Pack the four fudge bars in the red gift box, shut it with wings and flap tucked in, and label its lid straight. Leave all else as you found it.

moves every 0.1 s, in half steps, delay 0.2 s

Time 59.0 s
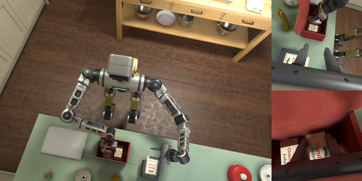C568 R478849260489580441402500517049e417791316 L548798262431571512517500599040e602797314

R500462502 L440520455
R499434506e496460499 L437524443
R498412509500500500496e488448501 L444522437
R491406512500490500500e472448513 L463516449
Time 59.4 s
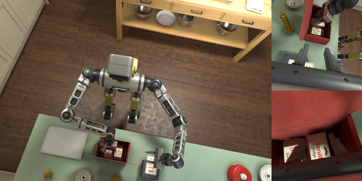C568 R478844261489580441402500517061e416786316 L537802254431571512517500598040e593796307

R481414515500480498500 L480510466
R471438515498472499500 L492506483
R464464515498466499496
R462476515498464499500
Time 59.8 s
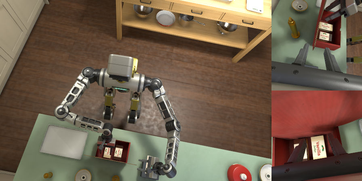C568 R476826263494579440400501510057e410778319 L530805245431571512518500598040e585793303

R462476515498462499496
R462476515498462499500
R463476517497464497495
R463476517497464497500
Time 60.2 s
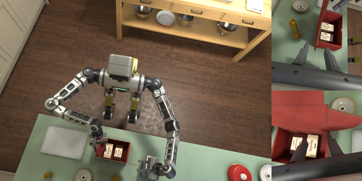C568 R467818267514578439402502479049e392777333 L529805244431571512517500599040e584793302

R462474515498462499496
R462476511498462499500
R465478508498462499500
R468482503498462499500
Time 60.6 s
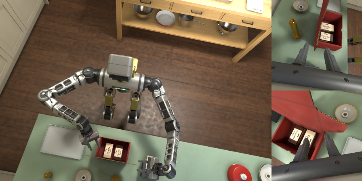C568 R458812271533576444412503452040e382778346 L529805244431571512517500599040e584793303

R469482497496462499500
R470484493496462499500
R471484490498462499500
R471484490498462499500e503498495
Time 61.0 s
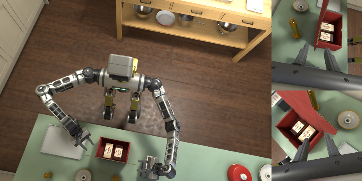C568 R452809271547575452427502432040e379779351 L529805244431571512517500599040e584793303

R471484490498462499500e504498493
R473484488496464499500
R477490483496464499500
R487498470498462499500
